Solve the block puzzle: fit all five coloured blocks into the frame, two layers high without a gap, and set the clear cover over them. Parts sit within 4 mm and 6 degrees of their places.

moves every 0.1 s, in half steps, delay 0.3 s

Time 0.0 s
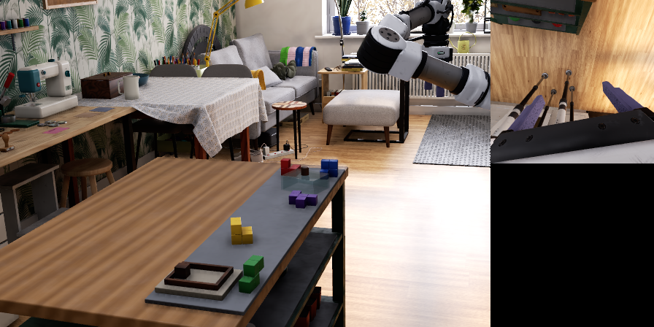C516 R629585722499600501500499600110e577545650

hold
B503502500
B512506500
B525512500
B537518500
B547524500
B555528501
B560530501
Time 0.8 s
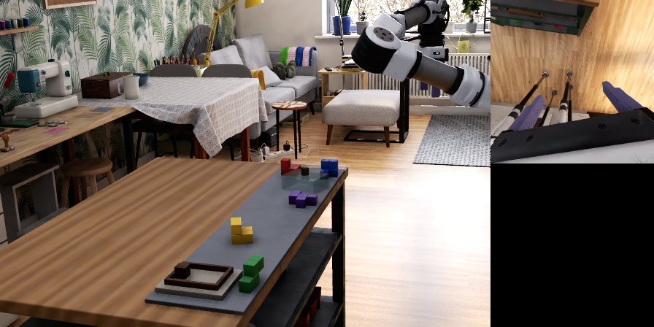C516 R618585717499600500500500600110e569545646

B561531501
B559530500
B555528500
B548524500
B539520500
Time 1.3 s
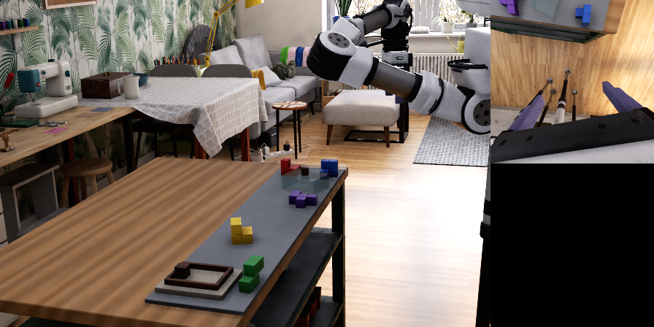C516 R591585702500600501499499600110e540545630

B527514500
B515507500
hold
hold
hold
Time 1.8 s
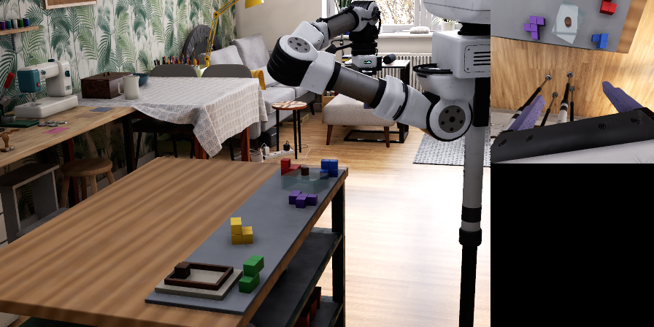C516 R573585693500600501499499600110e522545621

hold
hold
hold
hold
R482514513500504500460
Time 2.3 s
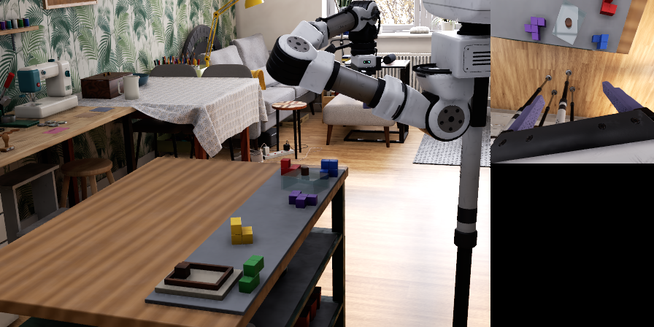C516 R574585694499600501499499600110e522545621

R463528529500508500460
R442544546500514500460
R431552554500516500500
R424558559500516500460
R422560561500518500460
R422560561500518500500
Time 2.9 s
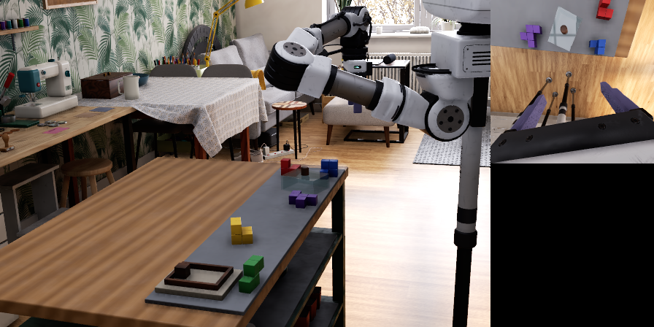C516 R566591700500600500506500600089e520552624

R420560561502518502500
R422558561502518502500e495534530
R422560563502518500500e497532532
R422560563500516500500
R422562561502514500500
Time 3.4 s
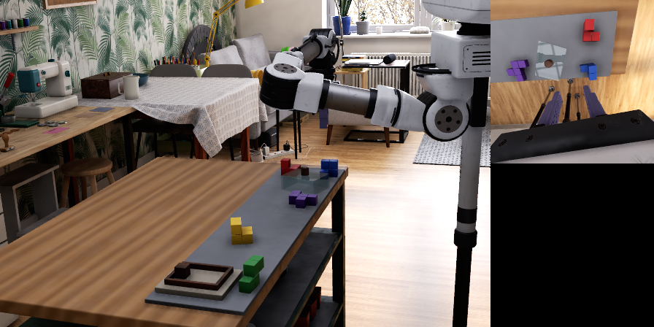C516 R546605715500600500521500598042e517563631

R424562559502514502500
R429564554502516502500
R447560541500514502500e505528535
R468550525502510500500e503518521
R486528512e501510508
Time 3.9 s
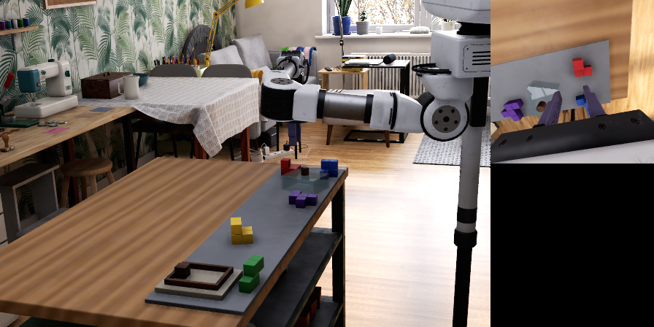C516 R527620730500600500534500594042e517573642

hold
R500500502
hold
hold
hold
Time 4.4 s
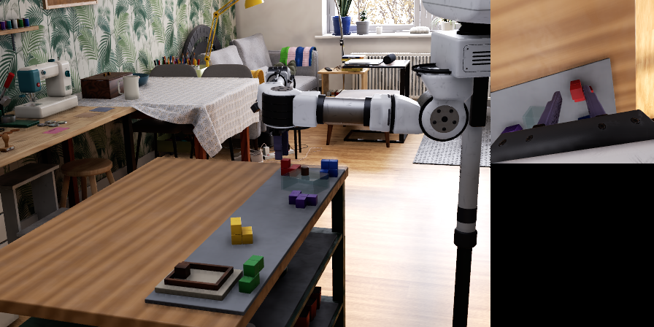C516 R521629734500600500539500592042e518575644

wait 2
R510512503
R519524505498498500500
R517534505
R508534503500498502500
R500524500
hold
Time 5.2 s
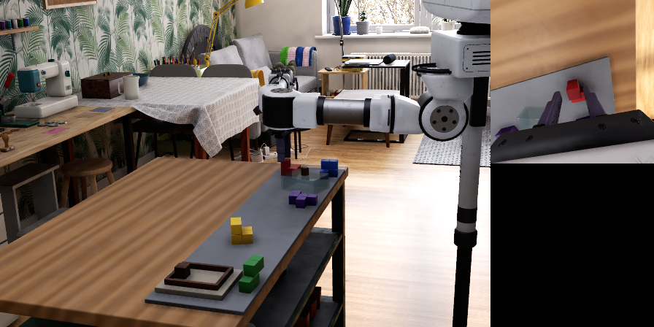C516 R523633735500600500538500592042e518577645

hold
R500500500500500498471
hold
R500500500500500500500
hold
hold
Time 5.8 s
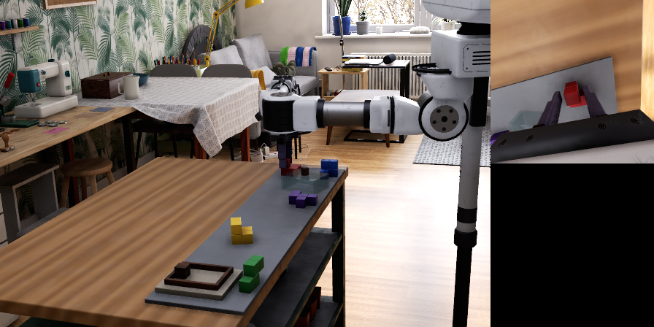C516 R523636735500600500538500592042e518579645

hold
hold
hold
hold
hold
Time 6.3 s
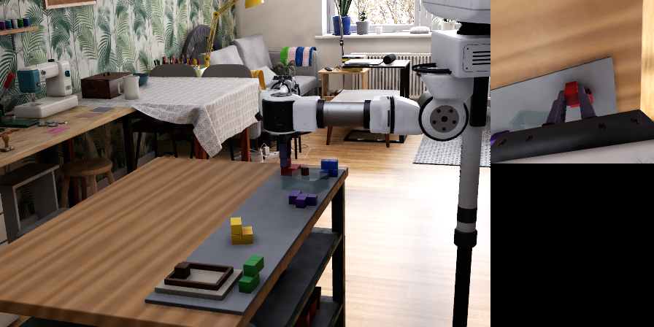C516 R523636735500600500538500592022e518579645

R500472500
R500442500e502464502
R497408493
R493396483
R481406453
R472432421500498500500e489470424
R463462395e489480401
R461482387e492492390
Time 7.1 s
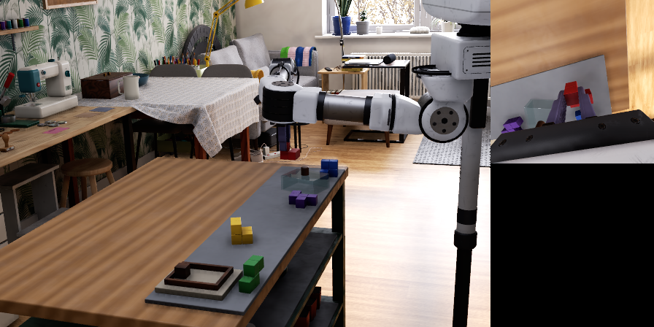C516 R523618733500600500538500592022e518569642

R461498385e499504389
R461498387e505508389
R461500385e512506393
R459500385498498498500
R459500385
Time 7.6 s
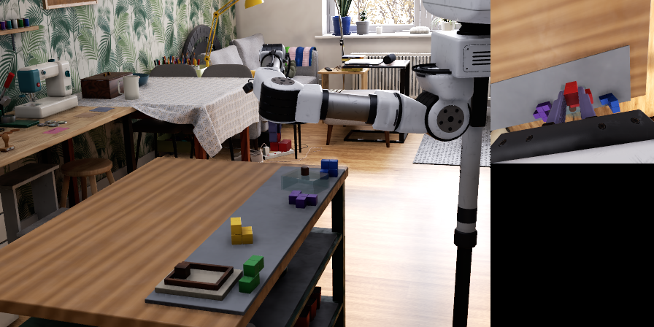C516 R514611707499600501537500593022e517568614

R459498386e529504401
R461500387500500500500e539478401
R461500385e548474400
R461500385e548490410
R461500385500498500500e547508420
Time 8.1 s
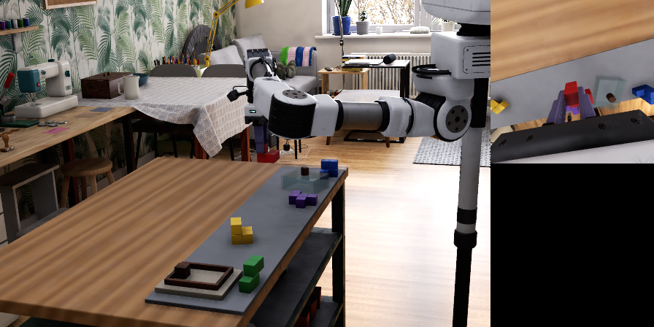C516 R503611675500600500537500593022e523568588

R459498386e548512424
R459498385e549510431
R461500385e547506440
R461502387e549508443
R461502387e546508450
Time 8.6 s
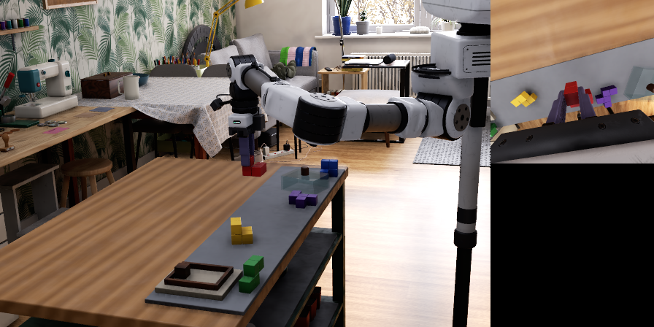C516 R494611649500600500536500593022e536569568

R461500387e543500458
R461500385e546480461
R459500385500498500500e541472470
R459498385
R459500385
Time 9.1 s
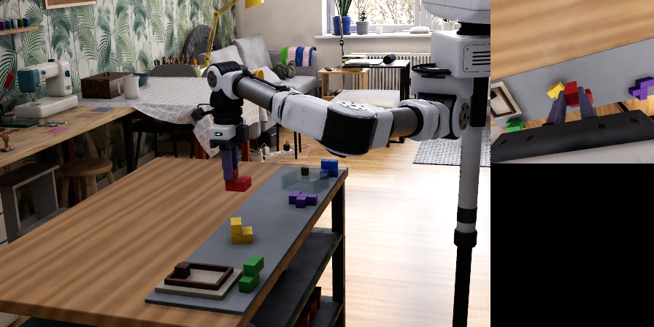C516 R484611620500600500536500593022e547569556

R461500385e521506483
R461500385e516500488
R461500387498498502500e509498493
R459502386e502500498
R459506386e495500503
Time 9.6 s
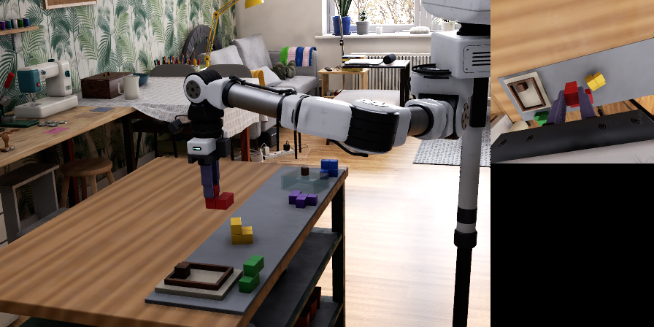C516 R474611591500600501535499594022e554568551

R460510389
R465522400
R470536417
R480546446
R489548476
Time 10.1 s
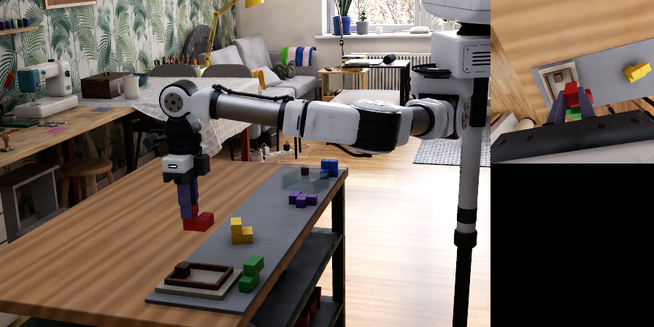C516 R465612563500600500535500594022e553569552

R497532495
hold
hold
hold
R500500500
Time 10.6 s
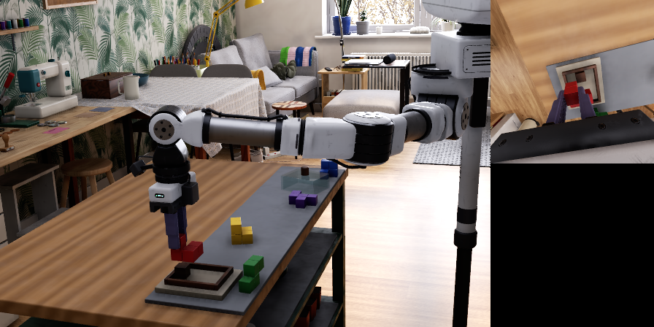C516 R461621553499600500534500594022e551574552

Re500492500
hold
hold
hold
hold
hold
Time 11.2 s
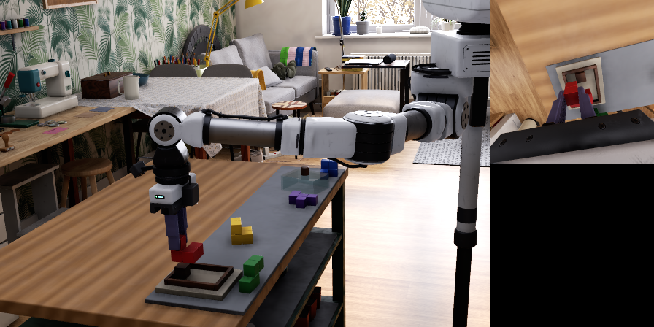C516 R461621553499600500534500594022e551573552

R494508499
R490518498500498498500
R490524498
R496522499500500500500
R500518500
R502518500
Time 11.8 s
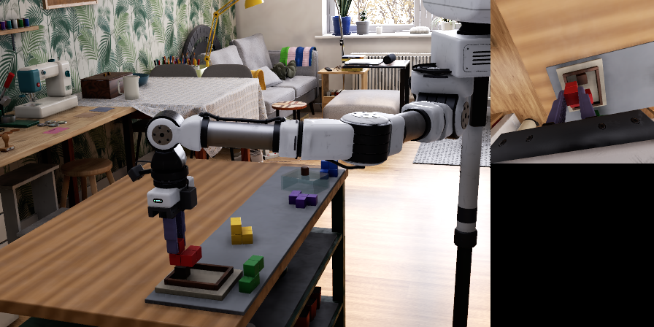C516 R460624553501600500534500594022e550575553

R499520504
R499520506
R499516506
R500512502
R500514500
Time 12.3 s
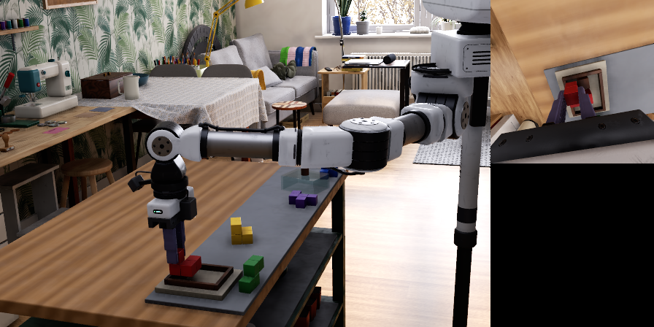C516 R460629553500600500534500594022e550577553

R498518500
R498516500
hold
R500504500
hold
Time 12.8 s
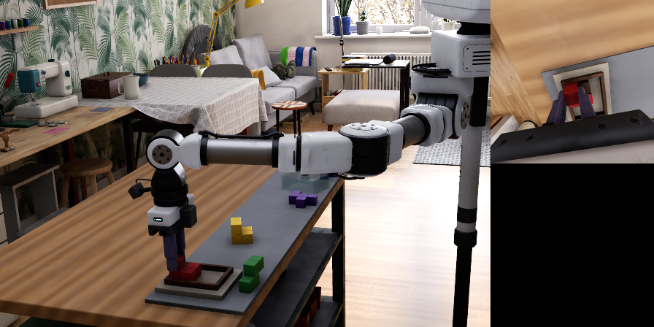C516 R459633553500600500534500594022e550579553

hold
R500500500
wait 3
R500500500500500500510
R500500500500500500508
hold
hold
R500492500500502500500
R500468500500506500500
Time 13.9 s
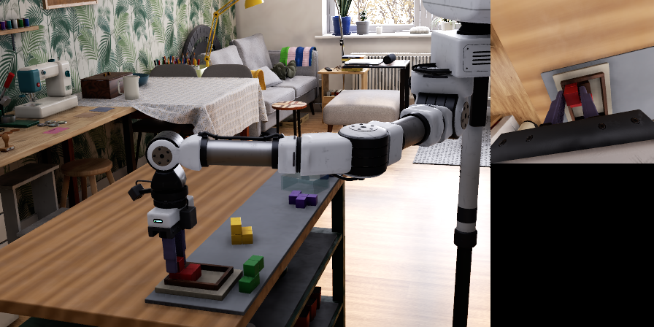C516 R459633553500600500534500594030e550580553

R506448511500516500500
R522444540500536500500
R540456571500552500500e530480478
R551474593502554500500e532488477
R557488606502550500511e532494479
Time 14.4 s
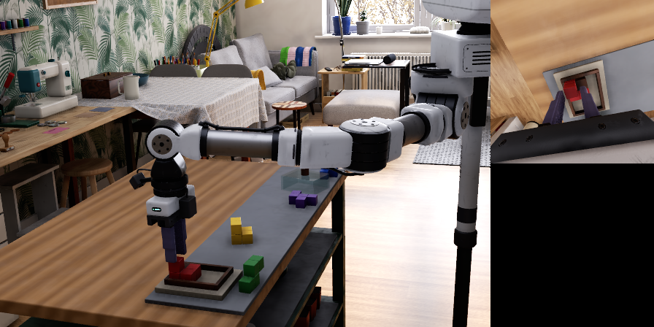C516 R461625556500600500545500589030e551576552

R560498610502550498500e522502485
R562498611500552498500e516502490
R562500611500554498500e505506497
R562498611502554498500e502502498
R560498610502554498500
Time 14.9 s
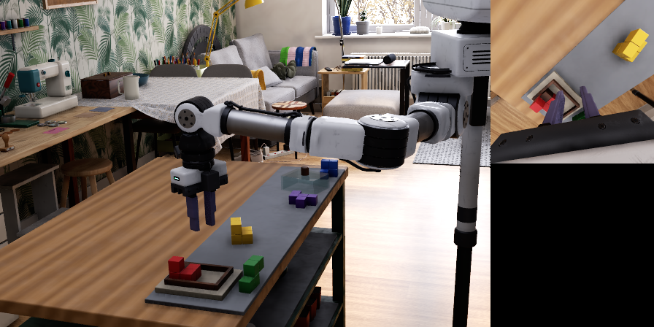C516 R475621582500600499580501560040e558575548

R560500610502552500500
R560500610502554500500
R560500610502554498500e473502518
R560500610500554498500e466496523
R560500610500552498500e459498530
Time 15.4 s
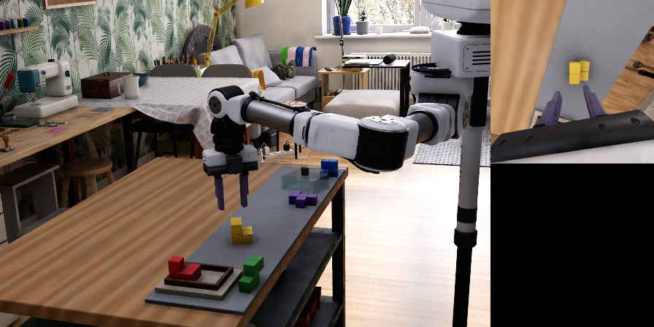C516 R490621609499600500598501518041e556576549

R560500610502552500500e454504537
R560500610502554498500e449500545
R560500608502554498500e446494552
R560500608500554498500
R560500608500552500500
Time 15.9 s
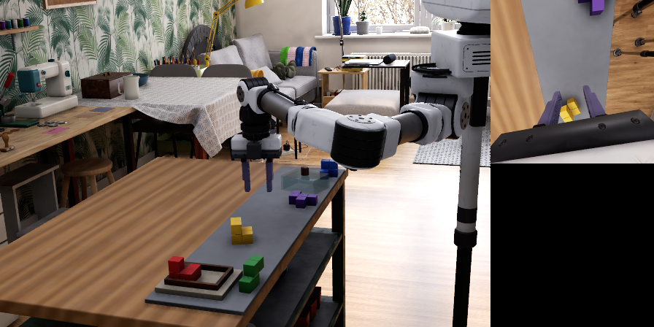C516 R506621639500600500595500467041e545575557

R560498608500552500500
R560500608502552500500e440498586
R560500608502554500500e443494595
R560500608502554500500e446496601
R560500608500554498500e451496612
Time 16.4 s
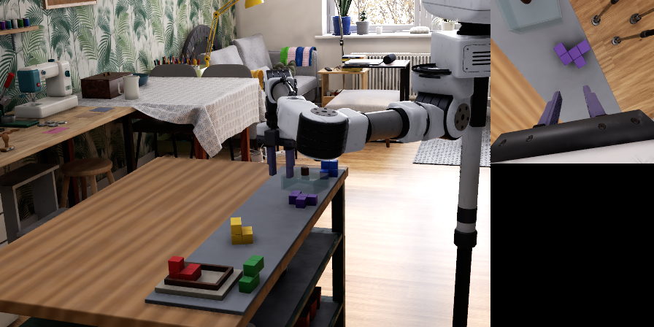C516 R519621664500600499574500432041e530575575

R558500608500552498500e458498619
R558502608500552500500e465498622
R558500608502552500500e474498619
R560502608502552500500e483498625
R560502608502548500500e493498628
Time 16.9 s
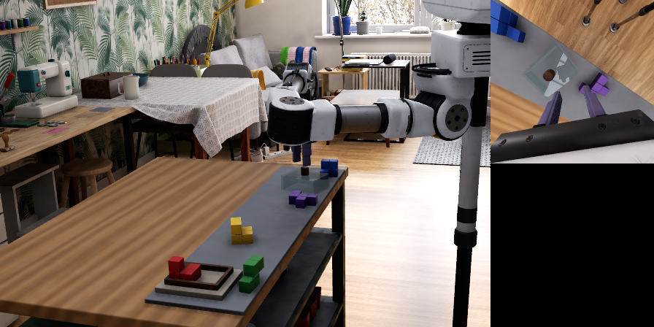C516 R534621691500600499535499406041e518573603

R558504608500546500500e501498628
R559512606500548500500e508504621
R551520591502546498500e513510601
R535530562502536498500
R518532531502522500500
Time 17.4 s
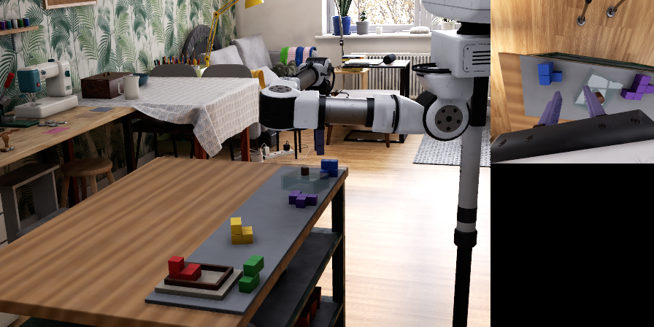C516 R551623721500600499489499401041e516573635

R504520511
R502508502
hold
hold
hold
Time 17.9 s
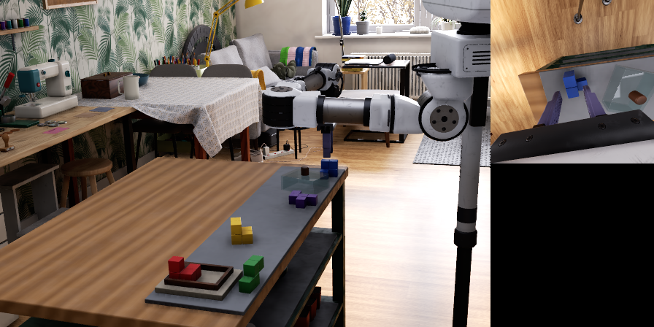C516 R554627727500600500475500403041e518576645

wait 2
R500516500500502500500
R500534502500504500500
R500544500
R500540500
R502524500
R502510500
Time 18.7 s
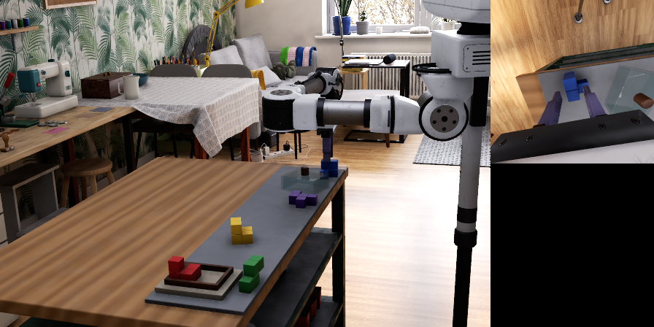C516 R554633728500600500474500403041e518579645

hold
R500500500500500500472
hold
hold
hold
hold
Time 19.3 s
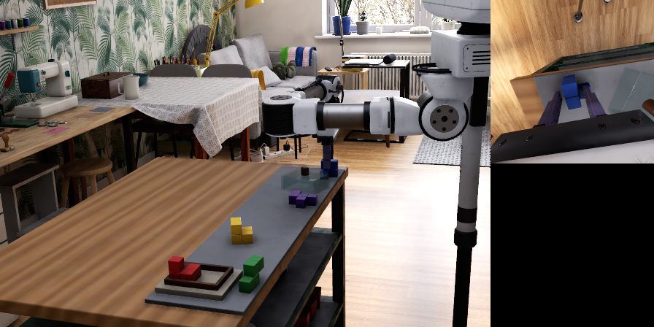C516 R554636728500600500474500403041e518581645

hold
hold
hold
R498472500
R498440498500498500500
R495408493500482500500e499446492
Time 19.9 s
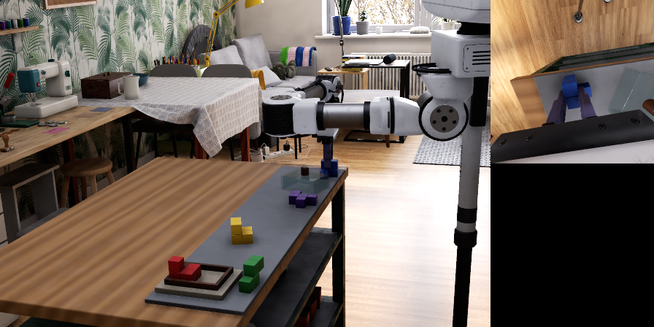C516 R554636728500600500474500403023e518581645

R491398482498464500500e499436482
R477408454498448500500
R465432424498440500500
R456462402500442500500
R451482393500446500500e494490378
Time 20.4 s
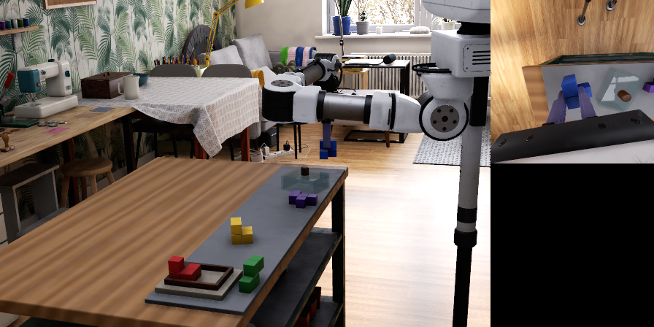C516 R551614721500600500500500400023e517569641

R450494389498450500500e501496371
R450498387498450500500e511498372
R450500387498448500500e520504371
R450500387500448500500e530506371
R450500387500448500500e540506373
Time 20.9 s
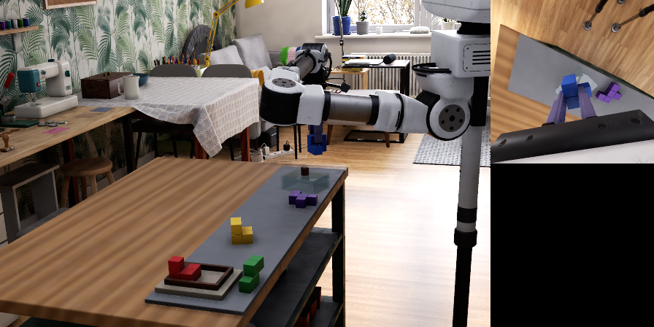C516 R541611697500600500541500409023e517567611

R450500389498450500500e547504378
R450500389498450500500
R450500389498450500500e565488389
R450500389500448500500e577472394
R450498387500448500500e581472405
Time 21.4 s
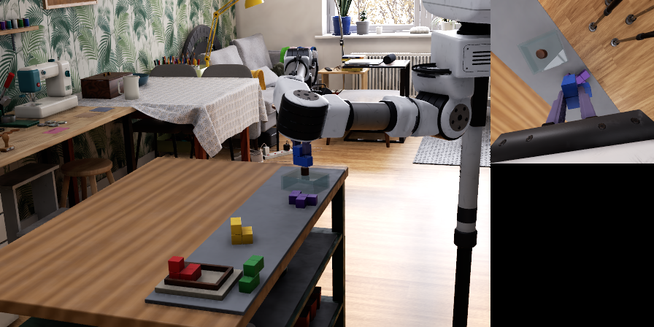C516 R528611669500600500576500435023e527569580

R450498389500450500500e577492417
R450500389498450500500e574502426
R450502389498448500500e570506438
R450500389498448500500e567506445
R450500387500450500500e563504455
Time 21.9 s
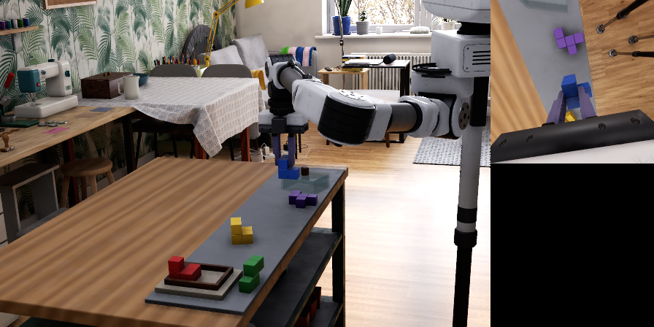C516 R516611641500600500597500474023e547566557

R448500389498450500500e556502462
R450502389498448500500e551500469
R450500389498448502500e544498476
R450500387498450502500e539498480
R450500387500450500500e531500484
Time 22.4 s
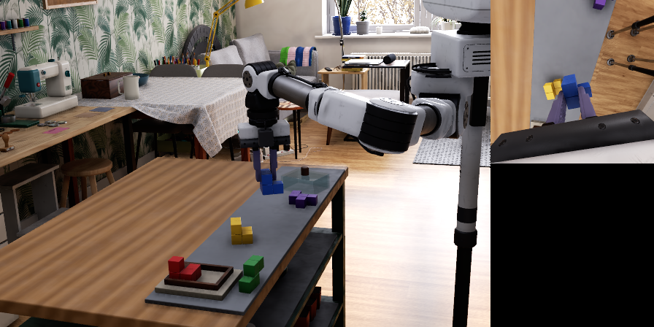C516 R504611613501600500598499519023e562567546

R450500389500450500500e522502489
R450500389498448500500e517496493
R450502389498448502500e509496497
R448502389498450502500e502494500
R448502389498454500500
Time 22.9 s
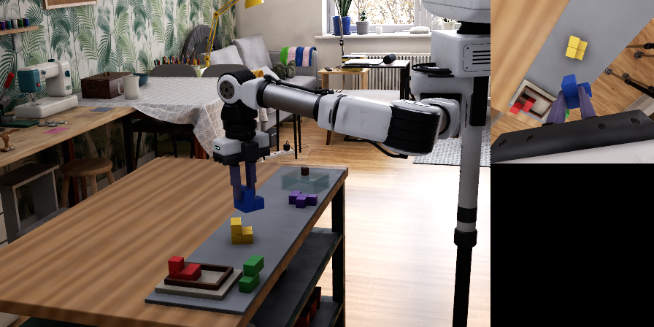C516 R491611585501600501581499559023e569567542

R450504389498458500500
R453514396498454500500
R456522404498452502500e476506511
R469534435498464502500
R483538465498480502500
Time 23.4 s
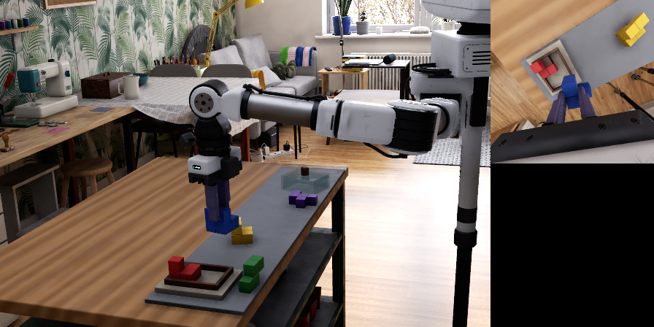C516 R479612557501600500550499587023e567568543

R494528489
R496510497
hold
hold
hold
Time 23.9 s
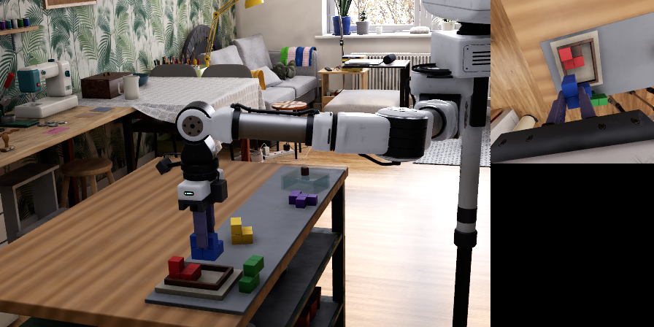C516 R475618547500600500534500594023e565570544

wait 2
R500504502
R497510504
R497518504
R500522502
R500524500
R500524498
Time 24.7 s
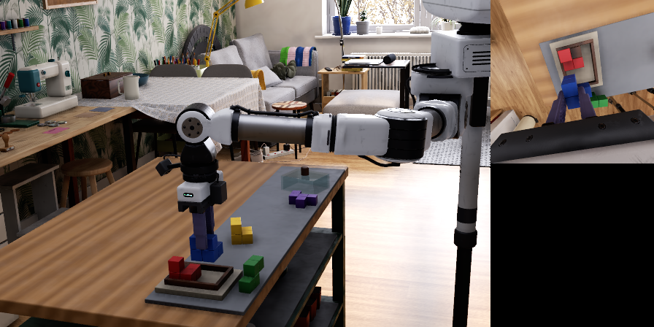C516 R474620548500600500534500594023e564571544

R500526500
R502526500
R499524504e498508500
R495520505e498502502
R495516505
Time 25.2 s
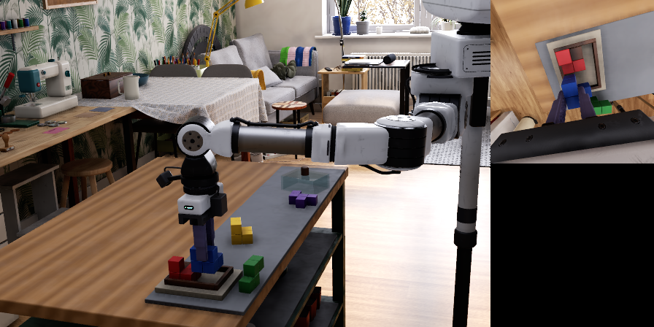C516 R475626548500600500534500594023e565575544

R498514502
R498514500
R498516498
R498514498
R500510498
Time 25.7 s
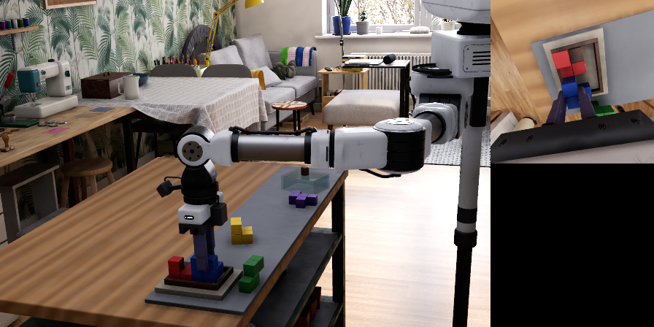C516 R474631548500600499534500594023e564576544

R500504500
hold
hold
R500502500500500500510
R500502500500500500508
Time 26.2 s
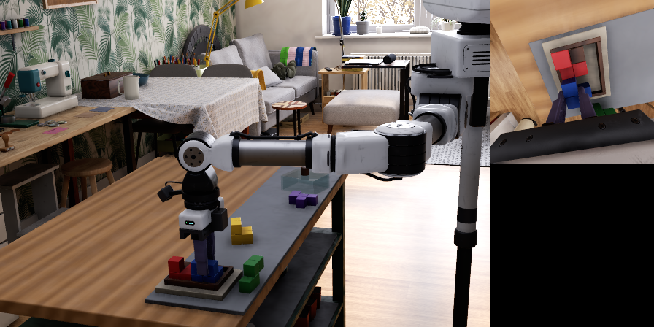C516 R474632548500600500534500594023e564577544

hold
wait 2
R500500500
R500488500500502500500
R500464500500504500500
R502448512500518500500
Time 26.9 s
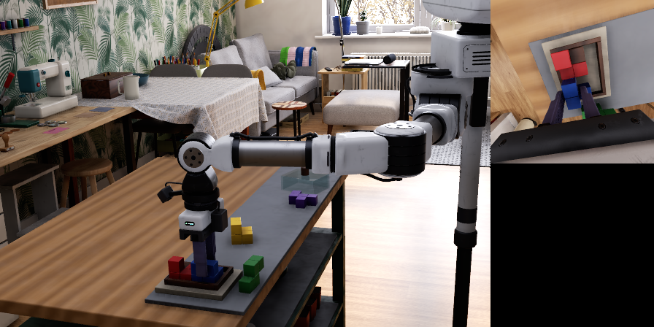C516 R474633548500600500534500594031e565577544

R507448533502540500500
R515462561502554500500e504476499
R521474588500554500500
R525486605500552500511
R525494613500552498500
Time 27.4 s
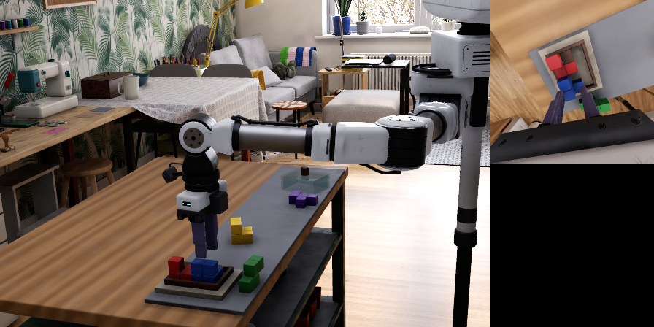C516 R475623554500600500555500584031e565573543

R526498611502554498500e491500505
R527500613502556498500e482496509
R527500613502552500500e480496511
R527502613500548500500e471502516
R524508607500546500500e469506518
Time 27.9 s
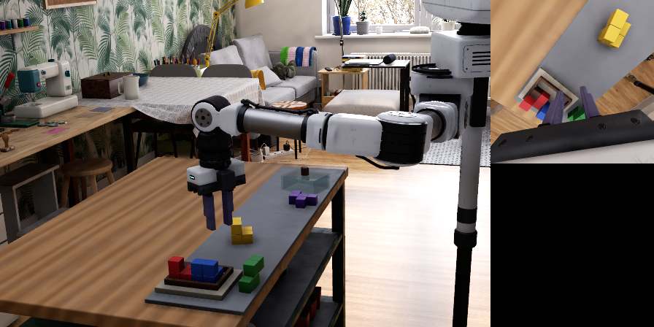C516 R482621581500600500587500550042e564572544

R523514601502552500500e467512519
R519524578502546498500e471514518
R511530548502532498500
R505528521500514500500
R503516507
